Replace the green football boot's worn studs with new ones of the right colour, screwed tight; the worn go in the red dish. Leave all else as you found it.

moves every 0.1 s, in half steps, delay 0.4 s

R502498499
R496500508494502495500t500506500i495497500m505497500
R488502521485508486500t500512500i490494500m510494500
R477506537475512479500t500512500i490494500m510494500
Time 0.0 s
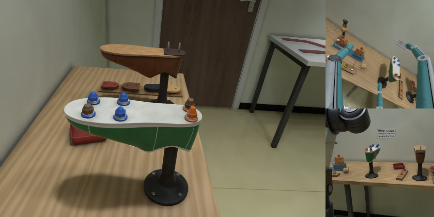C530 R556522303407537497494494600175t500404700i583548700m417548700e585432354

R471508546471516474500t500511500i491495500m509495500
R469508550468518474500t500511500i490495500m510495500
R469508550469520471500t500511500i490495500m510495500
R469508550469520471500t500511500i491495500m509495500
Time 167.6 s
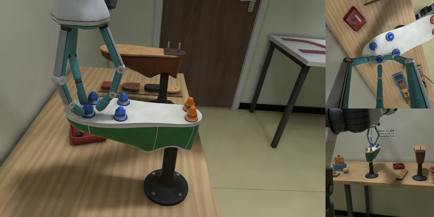C530 R471559350501600500560500420027t500481699i517510700m483510700e544487403

R503498498500498500500t500504500i495497500m505497500
Rt500504500
Rt500504500i496498500m503498500
Rt500505499i494496498m506496498
Rt500515495i481489492m519489492
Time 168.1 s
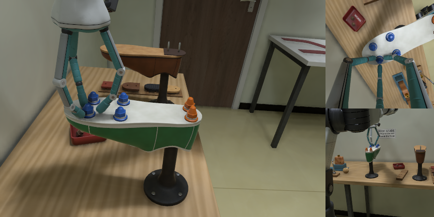C530 R471560350501600500560500420024t500482699i516509700m484509700e544487403

R503498498501504502500t500523490i471483485m530483485
R503498498501514502500t500520492i474485488m527485487
R503496498500528500500t500518493i476486489m524485488
R503496498500538500500t500518493i475486488m525484488
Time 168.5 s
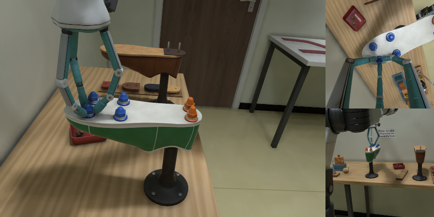C530 R471560350501600500560500420015t500485699i512507699m488507700e544488403

R503496498500542500500t500519492i473486487m525483487
R504496499500542500500t500521492i471486486m526482487
R504496499500542500500t500522491i469486485m527481485
R504496499500544500500t500524490i467485483m529479484
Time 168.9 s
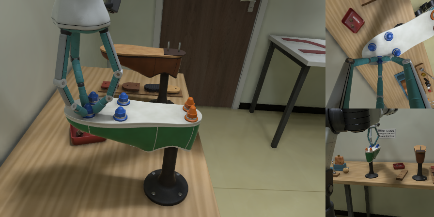C530 R471560350501600500549500413013t500487698i511505699m490507699e544487403

R504496499501544502500m528478484
R506496498501544502500i466485483
R506496498500542500500t500524490i464486482m528476483
R506496498500542500500
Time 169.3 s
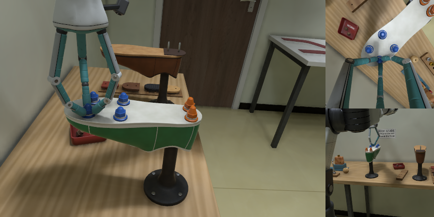C530 R471560350501600500526500403012t500487698i512504699m491508699e544487403

R506496498500542500500
R506496498500544500500i463488482m527475483
R506496498500542500500
R506496498500530500500i462489482m526473483
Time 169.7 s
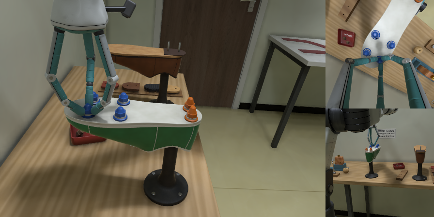C530 R471560350500600500501500400012t500487698i512504699m492509699e544487403

Ri461491482m524471484
Rt500525490i460492482m523470484
Ri459493482m522469484
Rt501524490
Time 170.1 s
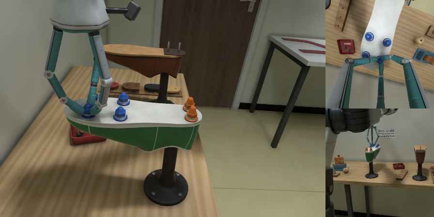C530 R471560350500600500477500403013t500487698i514503699m494510698e544487404

Rt501524490i459494482m521468484
hold
Rt501524491i459496482m520467484
hold
R508496497500500500500t501518493i470491487m520479488
R508496497500492500500t500506498i489499497m505491497
R508496497500484500500t500499500i500501500m499500500
R508496497500484500500t500499500i501501500m498500500
Rt500498500i501501500m499500500
Rt500498500i502501500m499500500
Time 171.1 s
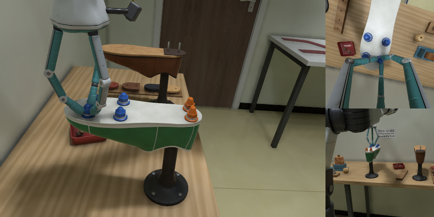C530 R471560350500600500477500403014t500487698i514503699m494510698e544487404

Rt500496500i505504500m495502500
Rt500494500i504505500m492501500
Rt500495501i502505500m492500500
R502494499t500499501m495499500
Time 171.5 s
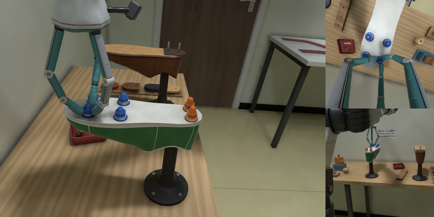C530 R471560350500600500484500401019t500483698i515504699m490512699e544487404

R504478499i500502500m498499500
R509456499500498503500t500497500i503503500m496501500
R518438501496494515500t500490500i508506500m491504500e517458547
R528430504494488529500t500485500i513508500m487507500
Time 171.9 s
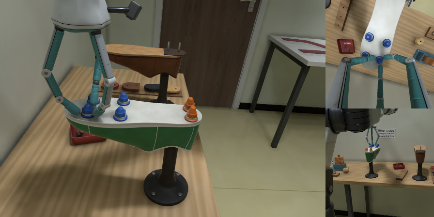C530 R471560350500600500484500401030t500478699i519509699m482512699e544487404

R536426508493484538500t500483500i515509500m485508500
R541426509493482542500
R543428508493482542500
R545432507495482544500
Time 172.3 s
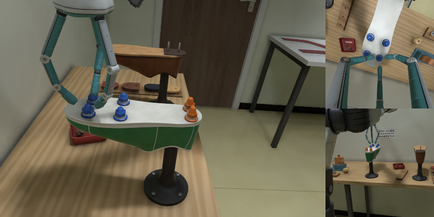C530 R472553350496600499486498401043t500472699i524514699m476514699e545484406

R548434507496482542500
R549436509498482541500
R545442507497484537500
R539452506498488531500
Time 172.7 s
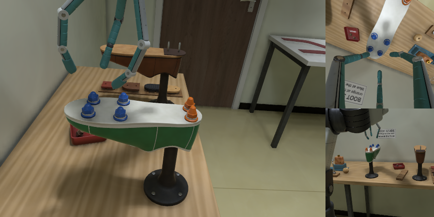C530 R478539352468594492499492400072t500458699i537521699m464521699e555472429

R527470503500492520500
hold
hold
hold
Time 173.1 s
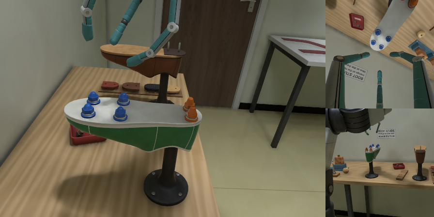C530 R483530353450585487510491401072t500458699i537521699m463521699e562469439

hold
hold
hold
hold
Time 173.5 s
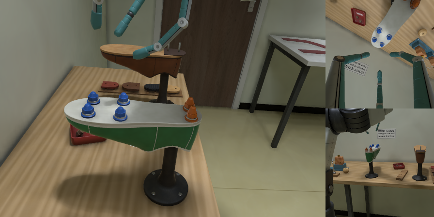C530 R485527354444582486513492401072t500458699i537521699m463521699e565468443

hold
hold
hold
hold
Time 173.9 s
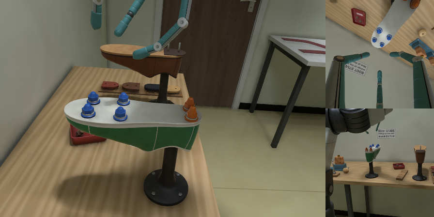C530 R485527354445582486513492401072t500458699i537521699m463521699e565468443

hold
hold
hold
hold
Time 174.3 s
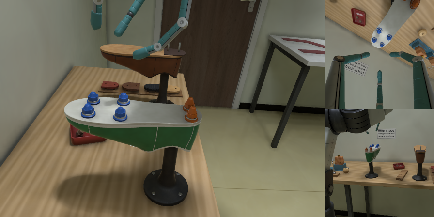C530 R485527354445582486513492401072t500458699i537521699m463521699e565468443

done
